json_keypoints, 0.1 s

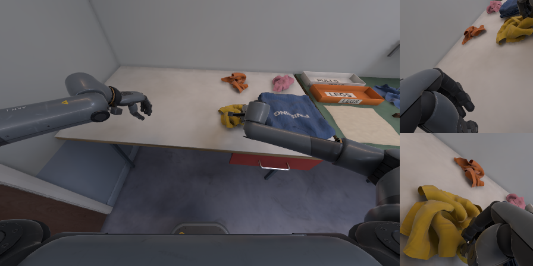R 607 -218 844, 10 -2 -99, 96 -27 10, 0, tips 17 49 120, 25 59 125, 6 52 123, -13 50 121. L 542 234 955, 8 -5 -100, -85 52 -9, 14, tips 17 -32 124, 25 -62 124, 6 -62 124, -14 -62 121. Base. Head 0 52. Camera 126 0 1357, 62 0 -78, 0 -100 0
{"right": {"points": [595.4, -215.2, 963.3, 597.9, -215.2, 842.9, 617.1, -220.6, 844.9], "thumb": [16.9, 48.7, 119.6], "index": [24.6, 59.3, 125.5], "middle": [5.6, 51.6, 122.9], "ring": [-12.8, 49.9, 120.8]}, "left": {"points": [532.9, 239.3, 1074.9, 527.8, 242.4, 953.9, 556.7, 224.8, 957.0], "thumb": [16.6, -31.6, 123.6], "index": [24.9, -62.2, 124.4], "middle": [5.6, -61.9, 124.1], "ring": [-14.0, -62.4, 120.7]}, "base": [0.0, 0.0, 0.000], "head": [0.001, 0.901]}

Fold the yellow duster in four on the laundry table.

{"right": {"points": [594.7, -218.1, 985.1, 597.0, -218.2, 864.7, 616.2, -223.6, 866.8], "thumb": [21.8, 73.2, 105.4], "index": [22.6, 34.2, 114.2], "middle": [5.6, 45.9, 119.4], "ring": [-12.9, 49.8, 120.8]}, "left": {"points": [532.9, 239.3, 1075.1, 528.0, 242.3, 954.1, 556.6, 224.8, 957.1], "thumb": [17.2, -31.9, 123.0], "index": [24.8, -62.4, 124.5], "middle": [5.6, -62.0, 124.1], "ring": [-14.4, -62.8, 120.7]}, "head": [0.004, 0.900]}
